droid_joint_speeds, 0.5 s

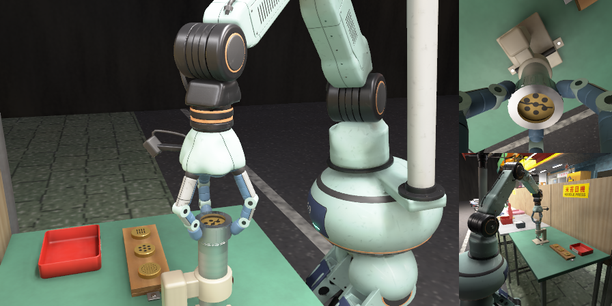R joints -50 30 85 -8 60 -168, 346 419 211, -1 -1 -100, -74 -67 1, 50, tips 0 -33 146, 29 16 146, -28 17 146. Torso joints 262. Base. Camera 371 971 498, -8 -95 -30, -100 8 1

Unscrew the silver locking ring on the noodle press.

[0.00, 0.00, 0.00, 0.00, 0.00, 0.01, 0.62, 0.000, -0.048, 0.015, 0.061, 0.034, 0.028, -0.060, 0.033, 0.026, 0.000, 0.000, 0.000, 0.000]
